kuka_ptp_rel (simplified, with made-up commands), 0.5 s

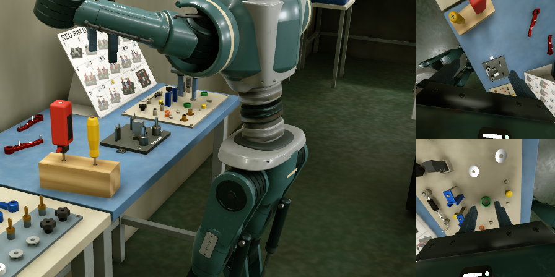R joints 89 61 -116 103 -97 63 -57, 422 -321 47, 0 0 -100, -98 -18 0, 39. L joints 119 55 -98 124 -68 94 -46, 347 200 314, 0 -1 -100, 91 -42 0, 110. Torso joints 486. Base. Camera -678 1374 734, 47 -79 -39, -85 -53 4

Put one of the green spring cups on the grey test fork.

R: PTP_REL {A1 -0.22, A2 -0.12, A3 -0.02, A4 -0.26, A5 0.03, A6 -0.16, A7 0.11}
L: PTP_REL {A1 5.13, A2 19.97, A3 -3.61, A4 3.56, A5 -2.56, A6 7.82, A7 11.66}
